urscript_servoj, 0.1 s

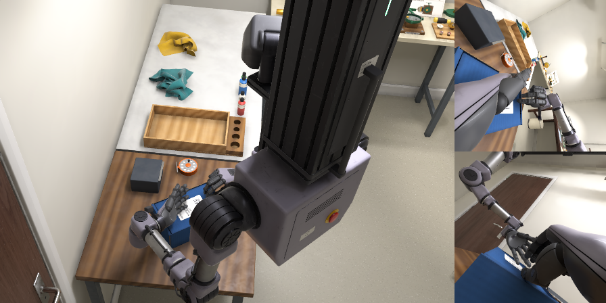R joints 5 8 73 104 -84 -103, 411 -63 120, 15 83 -54, 8 53 84, 18, tips 15 29 124, 22 62 125, 5 62 125, -11 40 66, -27 38 59. L joints 0 4 89 87 -82 24, 383 32 186, -44 -89 16, -80 46 38, 29, tips 56 -104 75, 30 -141 100, 5 -154 102, -20 -145 97, -44 -121 86. Torso joints 762. Base. Camera -439 651 1562, 50 -46 -73, -63 -78 6
servoj([0.0946, 0.1433, 1.2731, 1.8196, -1.4580, -1.7917]) # right
rq_move(207) # right
set_thumb([0.015, 0.029, 0.124]) # right
set_index([0.022, 0.062, 0.125]) # right
set_middle([0.005, 0.062, 0.125]) # right
set_ring([-0.011, 0.040, 0.066]) # right
set_little([-0.027, 0.038, 0.059]) # right
servoj([0.0000, 0.0616, 1.5511, 1.5263, -1.4363, 0.4104]) # left
rq_move(179) # left
set_thumb([0.056, -0.104, 0.075]) # left
set_index([0.030, -0.141, 0.100]) # left
set_middle([0.005, -0.154, 0.102]) # left
set_ring([-0.020, -0.145, 0.097]) # left
set_little([-0.044, -0.121, 0.086]) # left
set_torso([0.762])
set_base([0.000, 0.000, 0.0000])

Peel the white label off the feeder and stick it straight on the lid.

servoj([0.1120, 0.1610, 1.2161, 1.8339, -1.4834, -1.8244]) # right
rq_move(180) # right
set_thumb([0.014, 0.019, 0.125]) # right
set_index([0.022, 0.061, 0.125]) # right
set_ring([-0.012, 0.040, 0.065]) # right
set_little([-0.027, 0.038, 0.060]) # right
servoj([-0.0078, 0.0644, 1.5556, 1.5069, -1.4323, 0.4342]) # left
set_thumb([0.056, -0.103, 0.075]) # left
set_index([0.030, -0.144, 0.096]) # left
set_ring([-0.020, -0.145, 0.098]) # left
set_little([-0.046, -0.129, 0.074]) # left
